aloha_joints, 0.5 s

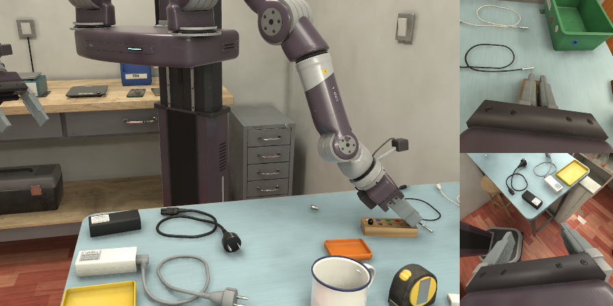R joints -3 47 20 102 77 44 6, 415 -16 215, -4 68 -74, 97 20 12, 94. L joints 80 76 44 36 -116 32 -30, 50 741 42, -37 63 -68, 86 51 0, 10. Torso joints 835. Camera 922 874 467, -78 -53 -33, -56 83 0
[1.396, 1.324, 0.765, 0.632, -2.020, 0.558, -0.528, 0.11, -0.056, 0.822, 0.341, 1.777, 1.350, 0.770, 0.111, 1.00, 0.835]

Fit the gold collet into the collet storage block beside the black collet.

[1.395, 1.253, 0.806, 0.669, -2.029, 0.561, -0.516, 0.00, -0.056, 0.823, 0.341, 1.776, 1.350, 0.770, 0.111, 1.00, 0.835]
